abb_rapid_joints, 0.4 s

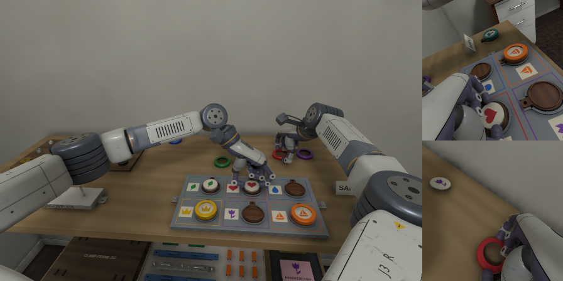R joints 83 35 -81 48 102 -55 -8, 753 -253 2, -8 24 -97, 94 34 1, 32, tips 16 15 108, 15 80 109, 7 44 74, -10 41 66, -22 39 59. L joints 84 -4 -81 51 109 -67 -25, 560 -181 19, -28 -5 -96, -18 98 0, 22, tips 17 -20 107, 17 -72 108, 6 -44 66, -10 -41 59, -22 -41 53. Torso joints 567. Base. Camera 80 -226 458, 82 26 -51, 26 -96 -7
T_ROB_R: MoveAbsJ [83.5,34.7,-81.2,48.1,102.2,-54.9,-8.2], vmax, fine, tool0;
T_ROB_R: g_MoveTo 32.1;
T_ROB_R: Set_thumb [15.9,14.7,108.2];
T_ROB_R: Set_index [15.4,80.0,108.9];
T_ROB_R: Set_middle [6.5,43.7,74.0];
T_ROB_R: Set_ring [-10.0,40.5,66.1];
T_ROB_R: Set_little [-21.7,39.3,59.1];
T_ROB_L: MoveAbsJ [84.0,-4.0,-80.8,51.0,109.5,-66.6,-25.3], vmax, fine, tool0;
T_ROB_L: g_MoveTo 22.4;
T_ROB_L: Set_thumb [16.6,-20.3,106.9];
T_ROB_L: Set_index [16.9,-71.7,107.9];
T_ROB_L: Set_middle [6.2,-43.7,66.0];
T_ROB_L: Set_ring [-9.8,-40.9,59.2];
T_ROB_L: Set_little [-21.6,-40.6,53.4];
Set_torso [567.2];
Set_base [0.0,0.0,0.0];

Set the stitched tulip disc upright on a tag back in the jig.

T_ROB_R: MoveAbsJ [83.1,34.6,-81.2,48.0,102.2,-54.5,-8.3], vmax, fine, tool0;
T_ROB_R: g_MoveTo 17.8;
T_ROB_R: Set_thumb [15.0,16.7,109.3];
T_ROB_R: Set_index [15.5,75.9,108.7];
T_ROB_R: Set_middle [6.5,43.7,71.0];
T_ROB_R: Set_ring [-10.0,40.5,63.1];
T_ROB_R: Set_little [-20.7,39.3,57.1];
T_ROB_L: MoveAbsJ [87.4,-2.2,-83.8,52.8,112.4,-63.8,-20.1], vmax, fine, tool0;
T_ROB_L: g_MoveTo 26.2;
T_ROB_L: Set_thumb [16.5,-18.6,106.8];
T_ROB_L: Set_index [16.9,-75.8,108.0];
T_ROB_L: Set_middle [6.2,-43.7,71.0];
T_ROB_L: Set_ring [-9.8,-39.9,62.2];
T_ROB_L: Set_little [-21.6,-39.7,56.4];
Set_torso [570.6];
